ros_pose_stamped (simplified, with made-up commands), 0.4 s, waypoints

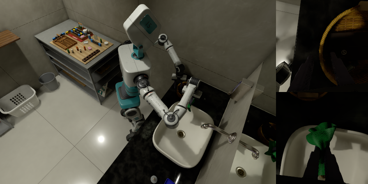R 398 -363 1043, 16 -3 -99, 63 -76 12, 12. L 467 -87 881, 12 -7 -99, 84 -53 14, 42. Base. Camera -168 -844 2007, 17 57 -80, 96 -26 1
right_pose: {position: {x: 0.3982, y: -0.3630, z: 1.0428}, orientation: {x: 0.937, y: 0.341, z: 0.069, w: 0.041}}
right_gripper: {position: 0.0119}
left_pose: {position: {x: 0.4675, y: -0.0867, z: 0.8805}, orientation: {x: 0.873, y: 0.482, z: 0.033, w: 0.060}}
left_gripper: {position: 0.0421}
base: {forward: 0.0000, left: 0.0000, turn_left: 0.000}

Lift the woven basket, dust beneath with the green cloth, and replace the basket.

right_pose: {position: {x: 0.3984, y: -0.3628, z: 1.0426}, orientation: {x: 0.937, y: 0.340, z: 0.066, w: 0.039}}
right_gripper: {position: 0.0069}
left_pose: {position: {x: 0.4677, y: -0.0868, z: 0.8664}, orientation: {x: 0.874, y: 0.481, z: 0.035, w: 0.061}}
base: {forward: -0.0002, left: 0.0000, turn_left: 0.000}
